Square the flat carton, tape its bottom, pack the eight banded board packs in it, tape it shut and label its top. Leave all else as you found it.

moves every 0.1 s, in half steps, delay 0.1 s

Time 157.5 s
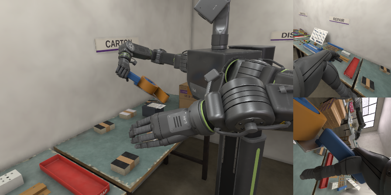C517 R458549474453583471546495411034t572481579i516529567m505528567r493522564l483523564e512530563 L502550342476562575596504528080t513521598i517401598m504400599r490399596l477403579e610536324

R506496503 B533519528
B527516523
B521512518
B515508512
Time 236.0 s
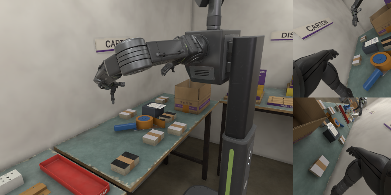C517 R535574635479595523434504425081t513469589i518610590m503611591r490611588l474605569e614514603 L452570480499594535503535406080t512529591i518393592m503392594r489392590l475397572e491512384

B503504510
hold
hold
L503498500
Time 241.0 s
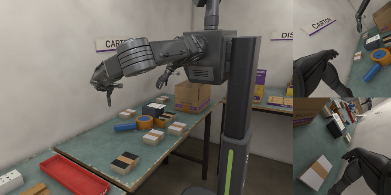C517 R528598634478595522437503422081t512487602i517580607m503585605r490584602l476583588e604528602 L451570476498594534506534406080t512529591i518393592m503392594r489392590l475397572e491512382

Rt500511502i500502499m500496500
Ri500503498l501500500
Rt500504501i500506498l501500500
Rt501511501i500501499m500496500
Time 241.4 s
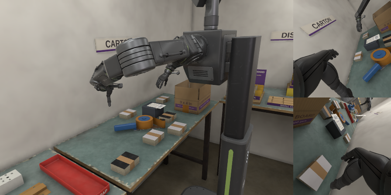C517 R528598634478595522437503422070t512498605i517579607m503581605r490581602l477582589e604528602 L451570476498594534506534406080t512529591i518393592m503392594r489392590l475397572e491512382

R484504479t501506502i500504499m500500499r500503499l500502499
R451512444t500489497i501515494m500513495r500513496l499511494
R419518411500498500500t500470488i501526487m500527489r500524490l497520484
R400522393t498468484i500526485m500527487r500525488l497521482e449508498
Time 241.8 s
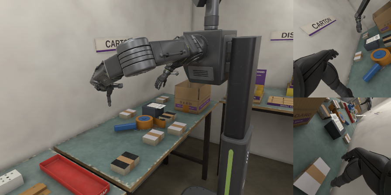C517 R522600628478595522437503422081t513490603i518592603m503592601r490593598l476591584e602529602 L451570476498594534506534406080t512529591i518393592m503392594r489392590l475397572e491512382

R395522385i500516489e441508495
R395522385500498500500t500491493i500510492m500508495r500509494l499507492e426508493
R396522383t501497496e419510489
R396522383500496500500e412512482
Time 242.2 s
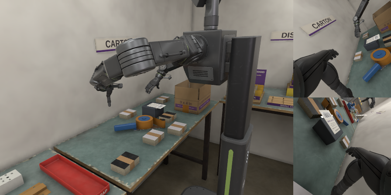C517 R504604609478595522438504422081t512469590i518610591m503610591r490611588l474605570e591530601 L451570476498594534506534406080t512529591i518393592m503392594r489392590l475397572e491512382

R396522383r500500499e405516475
R395522385e398514468
R395524385500498503500e395514460
R396524386500498503500e392516451
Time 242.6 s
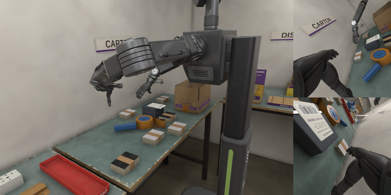C517 R487608590478595521439504421081t512469589i518611590m503610591r490611588l474605570e575532596 L451570476498594534506534406080t512529591i518393592m503392594r489392590l475397572e491512382

R397522384e393520441
R397522384500496500500e390524427
R403526390e397528417
R415530404
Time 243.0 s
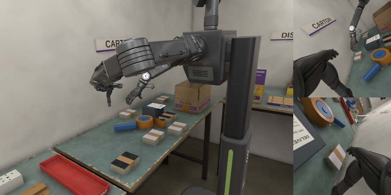C517 R469612571478595521441504420081t512469589i518611590m503610591r490611588l474605570e557536585 L451570475498594534506534406080t512529591i518393592m503392594r489392590l475397572e491512382

R438540429
R462550458500500503500
R485548480
hold
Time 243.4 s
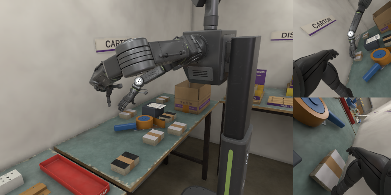C517 R461620562477595521441503419081t512469589i518611590m503610591r490611588l474605570e549543574 L451570475498594534506534406080t512529591i518393592m503392594r489392590l475397572e491512382

R504514499
hold
R503500500
hold
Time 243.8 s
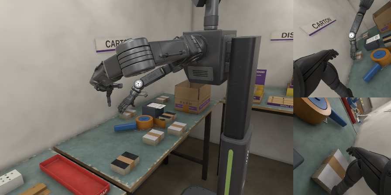C517 R461622561477595521441503419081t512469589i518611590m503610591r490611588l474605570e548544573 L451570475498594534506534406080t512529591i518393592m503392594r489392590l475397572e491512382

hold
R507516504t500503503i500496503m500497502r500497503l501497503
R509530508t500508508i500490508m500491507r500492507l502493508
R507530507t500511509i500487509m500488509r500489509l502491510
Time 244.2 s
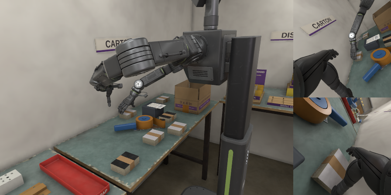C517 R461624562477595521441503419081t512471592i518607593m503607594r490608590l475602573e548546571 L451570475498594534506534406080t512529591i518393592m503392594r489392590l475397572e491512382

Rt500510507i500487509m500488509r500488509l501492508
Ri500487508m500488508r500487508l501490509
Rt500504502i500500499m500487505r500487506l501490508
Rt501494497i500501498m500487503r500487503l501491506
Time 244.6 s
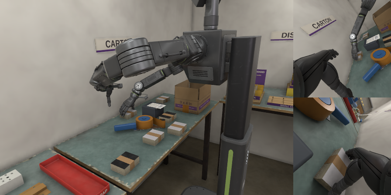C517 R461626562477595520441503419081t512479598i517598600m503593604r490593601l476591584e548548570 L451570475498594534506535406080t512529591i518393592m503392594r489392590l475397572e491512382

R506502503t500500499i500491504m500500499r500499500l500496503
Rt500505502i500489506r500498501
Rt499510505i500488506m501502500r500498501
Rt500504502m501499501
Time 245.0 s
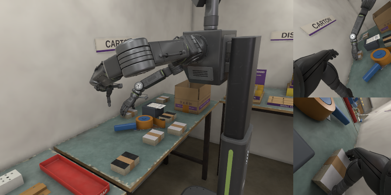C517 R461626563477595521441503419081t513478598i517595601m503593603r489590602l476586587e548548570 L451570475498594534506534406080t512529591i518393592m503392594r489392590l475397572e491512382

Rt500501500l500499500
Rt500501500i500489504m500498500r500496501
Rt499503501i500489504
R503494500
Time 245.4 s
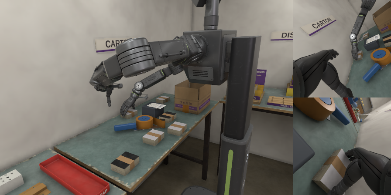C517 R461626562477595521441503419081t513478597i517594602m504591604r489589602l476585587e548548570 L451570475498594534506535406080t512529591i518393592m503392594r489392590l475397572e491512382

R503488500t499506502i500489504m500498500
R503470500
R503448500t499507503i500488504r500496501
R503412500t498508503i500486504m500498501e507432548
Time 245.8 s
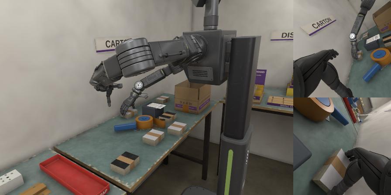C517 R461622563477595521441503419081t514479597i517594602m504590604r489589602l476585587e549545573 L450570476498594534506534406080t512529591i518393592m503392594r489392590l475397572e491512382

R504380499e507408556
R506358500t498510504i500487504m500497501e507394556
R506350500e509394548
R506348500t497511503i500487504m500496500r501495501e511400538
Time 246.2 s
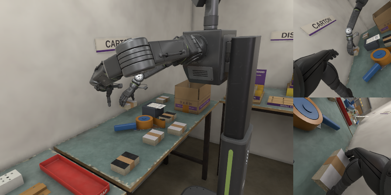C517 R461602563476595521441503419081t514480599i518593602m504590604r489589602l476585587e551529582 L451570476498594534506535406080t512529591i518393592m503392594r489392590l475397572e491512382

R506346500e513404529
R510350501t496510503i500486504e517410525
R520360502e524418524
R553396512e549432536
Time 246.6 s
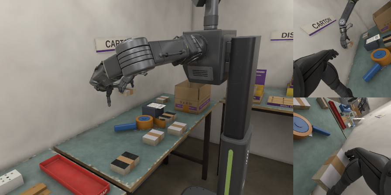C517 R462578563477595521441503419081t513480599i518592603m504590604r490589602l476585587e554513587 L451570475498594534506535406080t512529591i518393592m503392594r489392590l475397572e491512382

R589436520
R621470527
R639488534
R648498534t497509503i499487504m500495501r500494502e627480550
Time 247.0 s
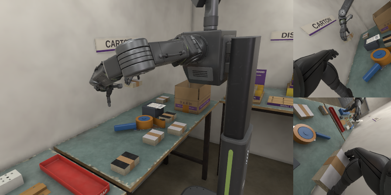C517 R478570567476595521441503420081t513480599i518592603m504590604r490589602l476585587e569506596 L451570476498594535506535406080t512529591i518393592m503392594r489392590l475397572e491512382

R651500534
R649502533
R649502533t497508502r500495501
R651504534
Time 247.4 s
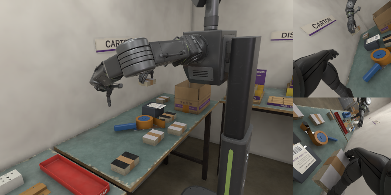C517 R502571573476595521441503419081t513479598i518592603m504589604r490588602l476585587e593505603 L451570476498594535506535406080t512529591i518393592m503392594r489392590l475397572e491512382

R651504534e656518500
R651504534e658522486
R649504533
R649504533
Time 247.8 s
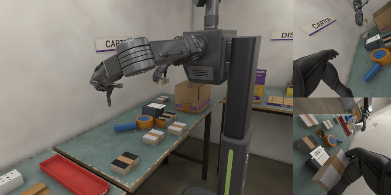C517 R526571579476595521441503420081t513480598i518592603m504589604r490589602l476585587e619508602 L451570476498594534506534406080t512529591i518393592m503392594r489392590l475397572e491512382

R649502533
R651504534
R649504533
R648506531e627548400
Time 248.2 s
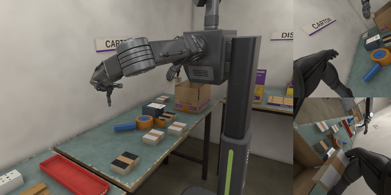C517 R550572585476595521441503419081t513480598i518592603m504589604r490589602l476585587e645515590 L451570476498594534506534406080t512529591i518393592m503392594r489392590l475397572e491512382

R638514530t498507502e608548399
R604542522
R561576514
R521610507e488484516
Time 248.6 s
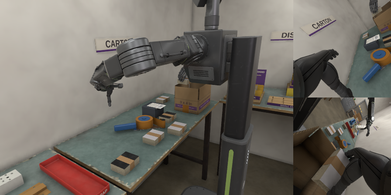C517 R568578589476595521441502419081t514480598i518592603m504589604r490588602l476585587e659521578 L451570476498594534506535406080t512529591i518393592m503392594r489392590l475397572e491512382

R497632503e453472552
R487642499e429472571
R487646496
R490644496
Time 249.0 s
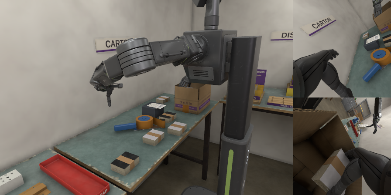C517 R567600589477595520441502419081t514480598i517592603m504589604r490588602l476585587e649517587 L451570476498594534506534406080t512529591i518393592m503392594r489392590l475397572e491512382

R496636496e410526555
R500614497t496507502i499487504m501495501r500494501e427536538
R503586497
R501552496
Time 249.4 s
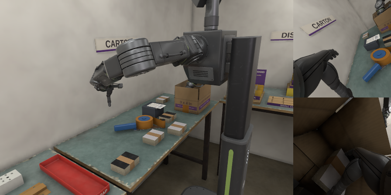C517 R566620589477595520441503419081t514480598i517593603m504589604r489588602l476585587e636521595 L451570476498594534506534406080t512529591i518393592m503392594r489392590l475397572e491512382

R501524499
hold
hold
hold
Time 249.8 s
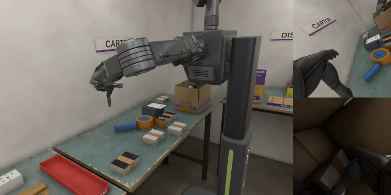C517 R566623589477595521441503419081t514480598i517593602m504589604r489588602l476585587e634523596 L451570476498594534506534406080t512529591i518393592m503392594r489392590l475397572e491512382

R501496499t497506503i500490503m500496501r501495501l500499501
R501492499t498502501i500497501m500499500r500498500l500501500
R504482501t500500499i500501500m500501500r500501500
R504468504t500500499i500502499m500502500r500502500l500502499
R510442507t500499499i500502499m500502500r500502500l500503498
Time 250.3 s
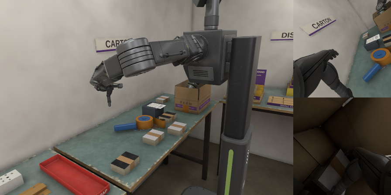C517 R566621589477595521441503419081t513479598i517594602m504591605r490589602l476586587e636522595 L451570476498594534506534406080t512529591i518393592m503392594r489392590l475397572e491512382

R513416507t500497498i500502498m500503499r500503499
R514384505t500495496i500509494m500509494r500509495l500506496
R514358503t500492493i500513492m500513491r500516490l499513490
R517340500t500493493i500516489m500514490r500517488l498514487
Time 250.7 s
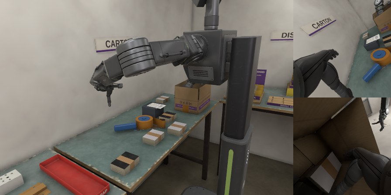C517 R568604590476595521441503419081t513473593i517597600m504599600r489598597l476594582e647516589 L451570476498594534506534406080t512529591i518393592m503392594r489392590l475397572e491512382

R518336495i501513490m500512491
R511352483500500497500i501509492r500506494
R498376465497498494500i501507493
R470422430493498490500i500505494l500503496
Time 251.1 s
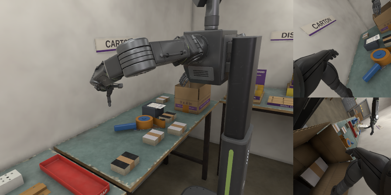C517 R570579588478595521441504419081t513469589i517608594m504610591r489610588l475601574e657512580 L451570476498594534506534406080t512529591i518393592m503392594r489392590l475397572e491512382

R444466399488498486500t499500500i500504495
R426502375487498482500i500503496l499503496
R415518363485498480500i501503496
R411524359485498480500i501503496
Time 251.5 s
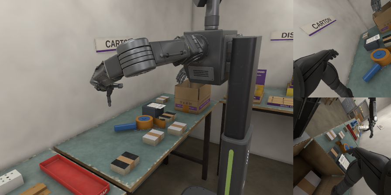C517 R559577570487598515442505419081t513469589i517610592m504611591r489611587l475603573e647513589 L451570476498594534506534406080t512529591i518393592m503392594r489392590l475397572e491512382

R411524356484498482500i500502496l499503496e339540586
R412524355484498482500e317542574
R412524355484498482500e297542555
R412526355485498480500i500499500
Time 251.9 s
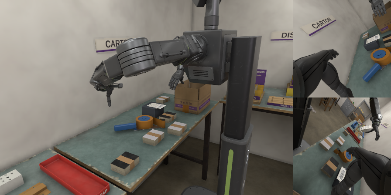C517 R545581547498600507443505418081t513469589i517612589m504611591r489611587l474604571e619521601 L451570476498594534506534406080t512529591i518393592m503392594r489392590l475397572e491512382

R411526356485498480500
R412528355484498482500
R412528355484498482500
R412528355484500482500e318554435
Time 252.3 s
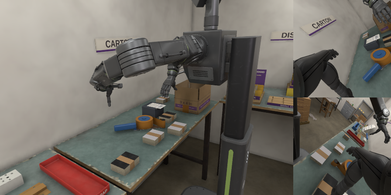C517 R531586523510599499445505417081t513469589i517610590m504611591r489611587l474604571e585530600 L451570476498594534506534406080t512529591i518393592m503392594r489392590l475397572e491512382

R412526355484500482500e332550418
R412528355484498482500e347548405
R414528356484498482500e364550391
R412530357484498482500e379548381
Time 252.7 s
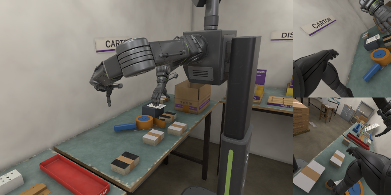C517 R516590499522597491446504416081t513469589i517610590m504611591r489611587l474604571e558537585 L451570475498594534506534406080t512529591i518393592m503392594r489392590l475397572e491512382

R417534364486500483500
R431558387488500486500
R452586417490500490500
R474612452
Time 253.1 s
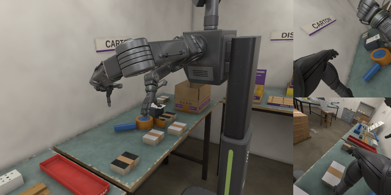C517 R504599479531594485447504415081t513469589i517610590m504611591r489611587l474604571e545546567 L450570475498594534506534406080t512529591i518393592m503392594r489392590l475397572e491512382

R488624478
R498618493
R503598500e512544464
R504564501
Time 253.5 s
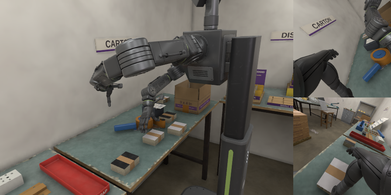C517 R503618477533593483447503415081t513469589i517610590m504611591r489611587l474604571e547556558 L451570476498594534506534406080t512529591i518393592m503392594r489392590l475397572e491512382

R501532501
R501512501
hold
hold
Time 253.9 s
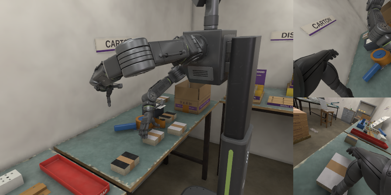C517 R503622477532593483447503415081t513469589i517610590m504611591r489611587l474604571e547558557 L451570475498594534506534406080t512529591i518393592m503392594r489392590l475397572e491512382

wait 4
R504498501
hold
hold
hold
R504516504t500502503i500496503m499497503r500498503l501497504
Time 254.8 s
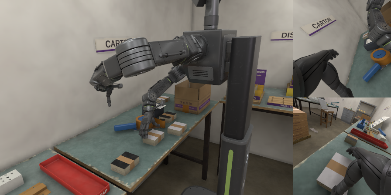C517 R503622477532593483447503415081t513469589i517610590m504611591r489611587l474604571e547558557 L451570475498594534506534406080t512529591i518393592m503392594r489392590l475397572e491512382

R506530508t500508507i500490507m499492507r500492507l502492508
R507530507t500511509i500487509m500488509r500489509l502489510
Rt500510507i500488508m500487508r500487509l501489509
Ri500491506m500487508r500488508l500490508
